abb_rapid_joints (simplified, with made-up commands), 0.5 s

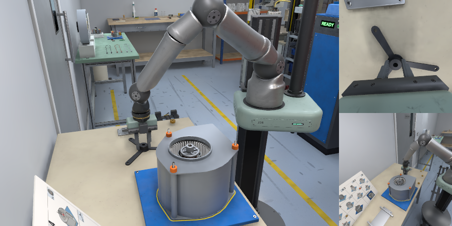R joints 47 50 -27 104 37 35 -120, 231 -476 17, 0 0 -100, -38 93 0, 33. Torso joints 569. Base. Camera 1136 -239 586, -90 -13 -42, -13 99 -2
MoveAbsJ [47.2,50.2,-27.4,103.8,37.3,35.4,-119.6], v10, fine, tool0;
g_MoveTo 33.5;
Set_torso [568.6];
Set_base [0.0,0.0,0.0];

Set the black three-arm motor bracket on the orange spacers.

MoveAbsJ [41.8,43.4,-31.1,105.9,33.2,40.1,-114.2], v150, fine, tool0;
g_MoveTo 23.5;
